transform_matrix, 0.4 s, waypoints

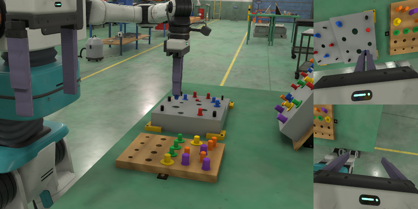R 289 -309 244, 0 0 -100, 0 -100 0, 128. L 383 272 124, 0 -1 -100, 0 -100 1, 7. Base. Camera 618 -824 413, -25 92 -29, 96 27 3
right matrix: 1.000 -0.001 0.000 0.289 -0.001 -1.000 0.002 -0.309 0.000 -0.002 -1.000 0.244; gripper: 0.128
left matrix: 1.000 -0.003 0.001 0.383 -0.003 -1.000 -0.006 0.272 0.001 0.006 -1.000 0.124; gripper: 0.007
base: 0.000 0.000 0.000

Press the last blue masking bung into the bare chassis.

right matrix: 1.000 0.000 0.000 0.289 0.000 -1.000 0.000 -0.309 0.000 0.000 -1.000 0.244
left matrix: 1.000 -0.002 0.000 0.382 -0.002 -1.000 0.000 0.352 0.000 0.000 -1.000 0.114; gripper: 0.000
